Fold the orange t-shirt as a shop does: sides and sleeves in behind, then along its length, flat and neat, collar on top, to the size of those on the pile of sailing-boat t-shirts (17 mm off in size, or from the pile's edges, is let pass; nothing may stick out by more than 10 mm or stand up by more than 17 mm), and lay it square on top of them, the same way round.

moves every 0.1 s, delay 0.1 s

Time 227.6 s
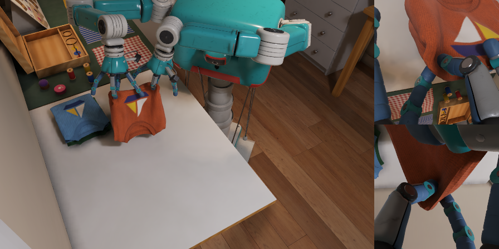C549 R445679441497591459495459409004t500493624i584500618m500511624r425500622e406650520 L475680451472596498476491403003t500509624i576500622m500493624r425500622e561633443

R511499490500496500500 L510498494500497500500 B500494479
R512499489500496500500 L511498493500496500500 B500493478
R513498487500496500500 L512499492500496500500 B499492479
R514498486499496500500 L513498491500495500500 B499491478
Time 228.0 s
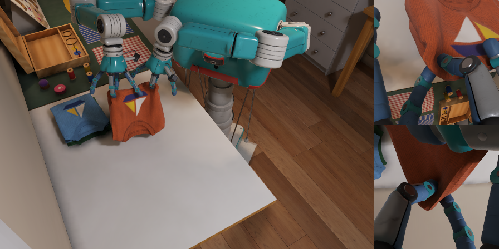C549 R444679442497592460494460409004t500493624i584500618m500511624r425500622e409650523 L474679452472596498475491404003t500509624i576500622m500493624r425500622e560632439

R514498487499496500500 L513498492499495500500 B499490476
R513499488500496500500 L512499492499496500500 B499489477
R514499487500495500500 L512499491500496500500 B499488477
R515498486500495500500 L513498491500495500500 B498487476
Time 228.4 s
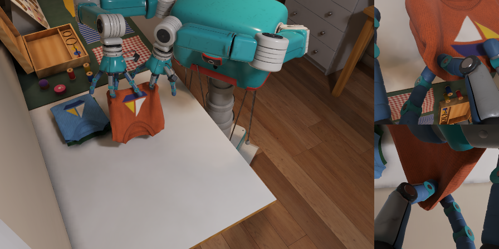C549 R444679442496591460494459409004t500493624i584500618m500511624r425500622e412651525 L474680452472596498475490404003t500509624i576500622m500493624r425500622e558631434

R515498486500495500500 L513498491500495500500 B498486477
R515498487500496500500 L514498492500496500500 B498485474
R513498487499496500500 L512499492500496500500 B498484476
R515499486500495500500 L513499491500495500500 B498483477
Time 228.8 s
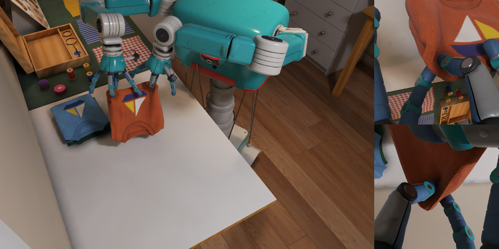C549 R444679442497591460494460409004t500493624i584500618m500511624r425500622e415651527 L474679452472596498475491404003t500509624i576500622m500493624r425500622e557630429

R515498487500495500500 L514498492500495500500 B498481478
R515498486500495500500 L514498491500495500500 B498480479
R515498486499495500500 L513499491500495500500 B497479479
R514498487499496500500 L512499492500496500500 B497478480
